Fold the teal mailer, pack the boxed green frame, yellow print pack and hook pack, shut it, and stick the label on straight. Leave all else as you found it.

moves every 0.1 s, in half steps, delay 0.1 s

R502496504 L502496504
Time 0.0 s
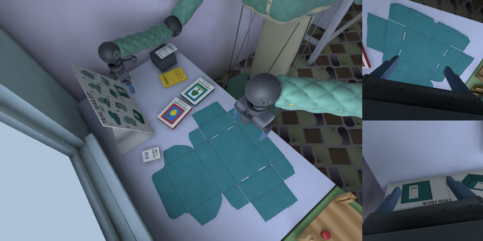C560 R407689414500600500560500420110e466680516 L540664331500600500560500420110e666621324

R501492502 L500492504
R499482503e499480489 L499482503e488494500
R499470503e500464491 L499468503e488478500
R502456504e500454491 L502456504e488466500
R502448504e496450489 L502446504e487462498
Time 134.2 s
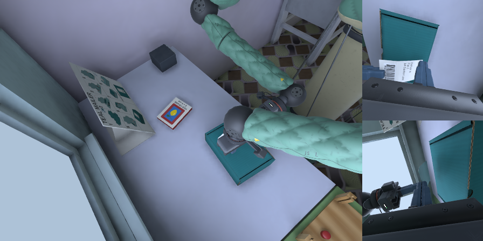C560 R538672333415524452521597512000e511623454 L524673313501600500413501451000e618555255

R507532501 L501510513
R508538502 L497524527
R509536504e510514492 L494538542
R512528505e507510492 L493546545
R512528505e508514493 L496546539
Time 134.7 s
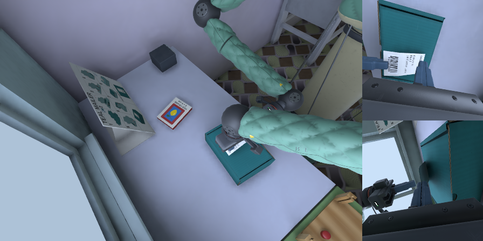C560 R539682334415524452521597512000e514627454 L523679320501600500413501451000e613560260

R512528505e509516495 L503542526
R511520503e507512496 L503530514
R510514501e507508496 L506524506
R505508502e503502496 L505522502
L503520501
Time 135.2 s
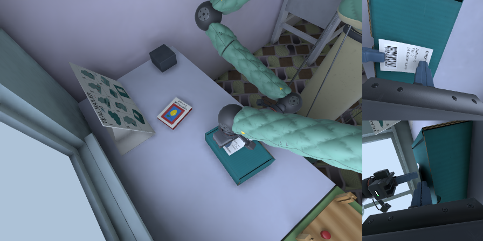C560 R541688335415524452521597512000e516630453 L523690325501600500413501451000e610567263

L503510501
R503496501500500500510
R503496501500500500508
R503494501
hold
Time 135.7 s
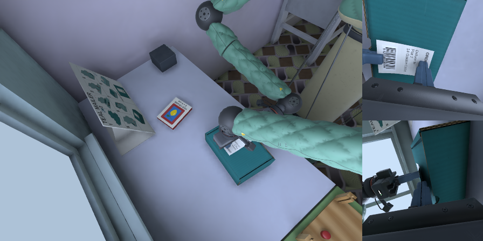C560 R541688335415524452521597512006e516630453 L523691325501600500413501451000e609567263

hold
R511496503
R521494509
R535490517
R546484525
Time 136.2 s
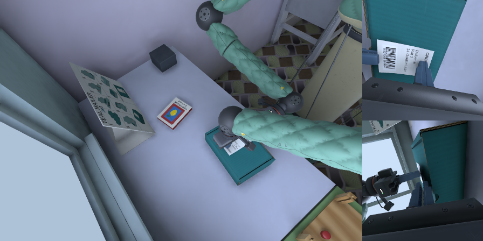C560 R545687337415524452521597512006e517631454 L523691325501600500413501451000e609567263

R561474532e506510499 L503494501
R568466536e507508496 L506482503
R558468530 L523478513
R545476523e515520510 L540482519
R527486512e511518512 L543496520
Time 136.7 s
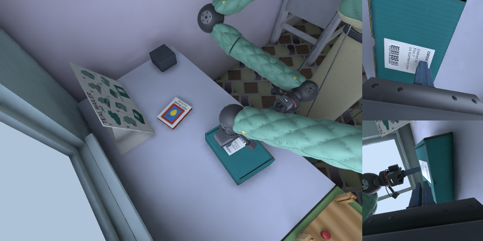C560 R559681345416525452521597512006e519635455 L526689327501600500413501451000e611565261

L532506517
L517518511e493520508
L505524502e493518508
L502516499e493520508
L504506498
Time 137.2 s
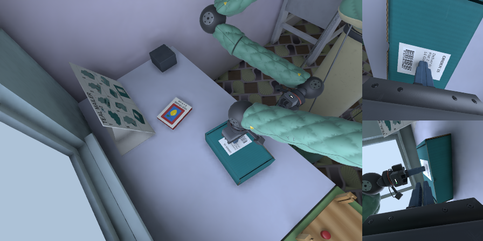C560 R561680346415524452521597512006e520636456 L531691330500600500413501451000e611566262

L504494500
L508480502
L524476510
L540482519
L541496521e502504499
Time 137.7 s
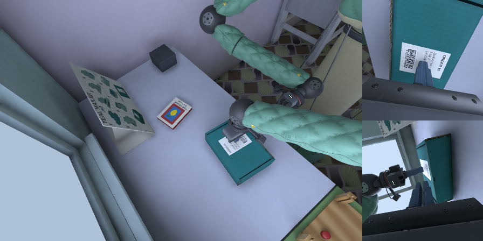C560 R561680346415524452521597512006e520636456 L535688332501600500413501451000e613564260

L532508517e497510504
L518520508e497520504
L508526502e497526504
L503516501
L502508499
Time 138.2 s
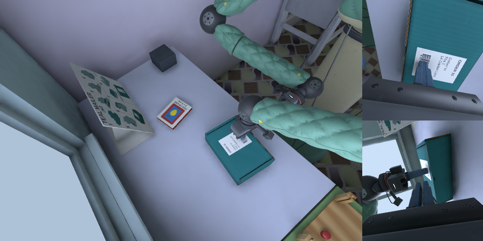C560 R561680346415524452521597512006e520637456 L539692334500600500413500451000e612565260

hold
hold
R497490515500500500540e505502529 L502488499
R490480531500500500540e508506560 L504464495500500500540
R488472548500500500540 L514438481501500502540
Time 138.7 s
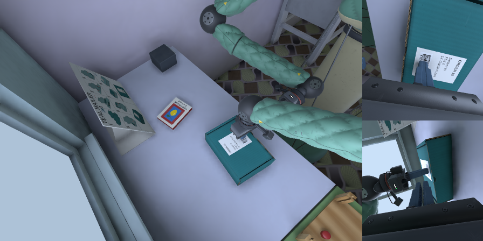C560 R560679348415525453521597512014e521638463 L539690334501600500413501451000e613563260

R485466561498500501540 L528422460501500502540
R484464562499500503534 L540422439500502500540
R483466560501500502500e482458562 L548428426500500500540e565450453
R486472549e484462550 L542444436500500500540
R488478536e490472540 L531458449500500500531
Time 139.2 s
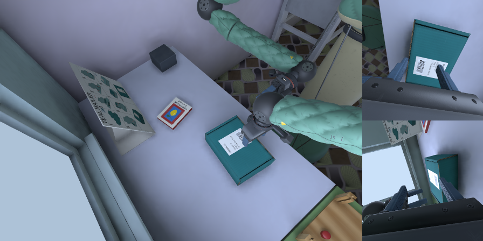C560 R555671364416524452521597512080e517629480 L548671320500600500413500451090e630548247

R493488520e494486522 L517478472
Re496492505
hold
hold
hold
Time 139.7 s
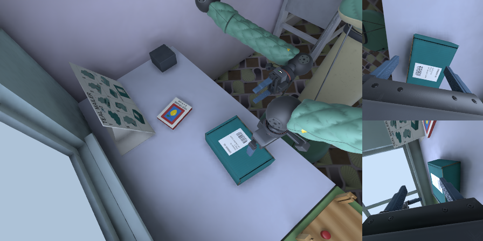C560 R553669367415524452521597512080e517628483 L551668315500600501413500451110e634547245

hold
R506498499 L504496500
R506498499
hold
hold
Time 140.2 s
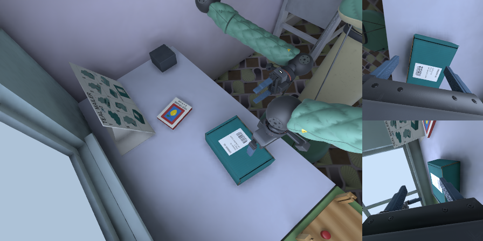C560 R553669367415524453521597512080e517628482 L551667315500600500413500451110e634546245

hold
hold
hold
hold
hold
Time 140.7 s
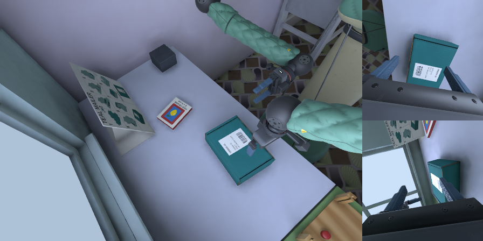C560 R553669367415524453521597512080e517628482 L551667315500600500413500451110e634547245

hold
hold
hold
hold
hold
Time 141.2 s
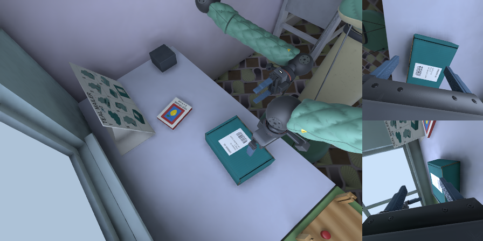C560 R553669367415524453521597512080e517628482 L551667315500600500413500451110e634547245

done
